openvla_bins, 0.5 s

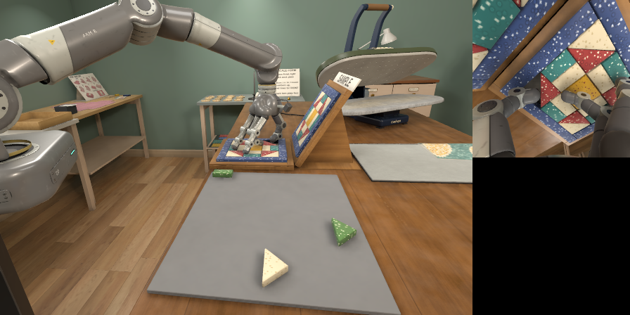R 108 -52 975, 3 94 35, -79 23 -56, 36, tips 0 -32 158, 30 118 162, 0 28 160, -30 118 163. Base. Camera 340, -4 -93 -36

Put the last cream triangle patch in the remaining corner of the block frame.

127 119 125 128 128 128 63 128 128 128 128 128 128 128 128 128 128 127 129 128 128 128
